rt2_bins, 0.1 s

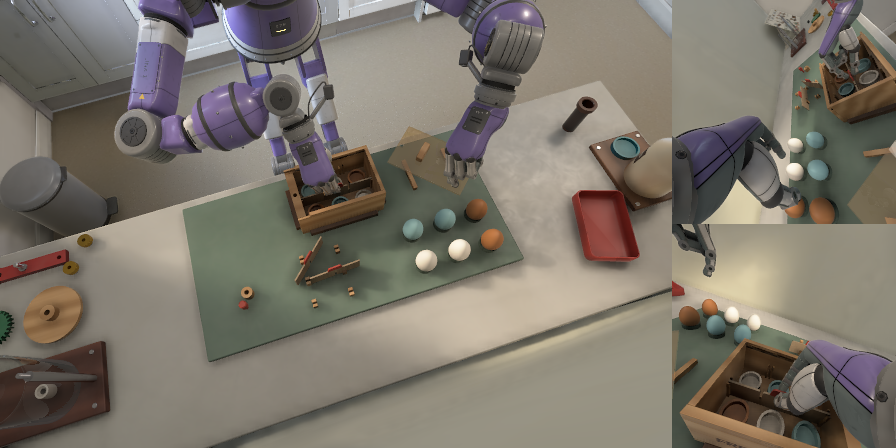R 485 2 77, 5 28 -96, 99 -11 2, 0, tips 15 39 125, 16 59 126, 6 44 68, -10 41 61. L 594 232 178, 26 15 -95, -50 86 0, 30, tips 15 -16 124, 15 -78 125, 6 -44 74, -10 -40 66. Base. Camera 888 -88 825, -38 8 -92, 30 95 -4

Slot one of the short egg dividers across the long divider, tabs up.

0 128 128 128 128 128 128 235 128 128 128 128 127 128 128 128 128 128 127 129 128 128 128 128 128 128 176 128 128 128 128 128 128 128 128 128 128 128 128 128 128 128
